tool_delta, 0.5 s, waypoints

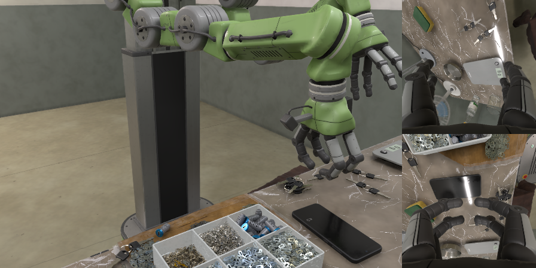R 234 309 575, 12 99 5, -40 0 92, 18, tips 18 -17 131, 18 17 130, -18 17 130, -18 -17 130. L 430 209 805, 26 88 -39, -9 43 90, 126, tips 18 74 147, 18 -74 147, -18 -74 147, -18 74 147. Camera 1185, 0 38 93, 100 0 0

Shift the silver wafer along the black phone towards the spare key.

R510500574500499498501t500500499i500501500m500501500r500499500 L513527557
